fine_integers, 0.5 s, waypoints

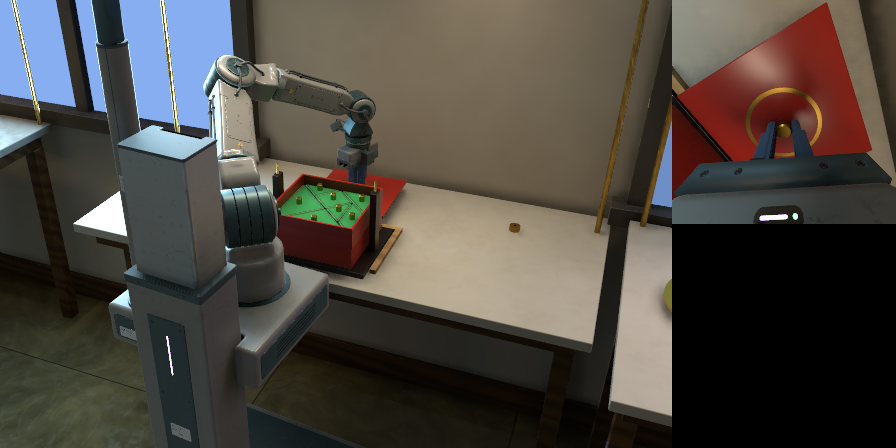R 604 10 47, 1 0 -100, 96 -29 0, 21. Base. Camera -982 -721 939, 77 39 -50, 45 -89 0
60364,1040,4687,25250,18664,83,2128,0,0,0

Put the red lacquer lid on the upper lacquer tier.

61151,571,15874,25321,18558,97,0,-1,1,0
